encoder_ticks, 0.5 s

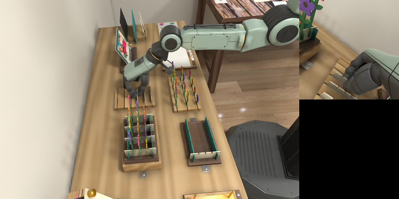R joints -10 24 67 5 -51 -7, 736 153 43, 5 2 -100, 96 27 5, 0, tips 19 46 149, 31 65 149, 9 65 150, -13 49 80. Torso joints 740. Base. Camera 532 702 658, 18 -63 -75, -98 -21 -6
1931,2320,2810,2103,1467,1965,0,19,46,149,31,65,149,9,65,150,-13,49,80,740,0,0,2048

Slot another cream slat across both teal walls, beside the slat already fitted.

1936,2306,2918,2166,1359,1862,0,22,67,141,28,55,146,7,55,144,-13,49,73,740,0,0,2048
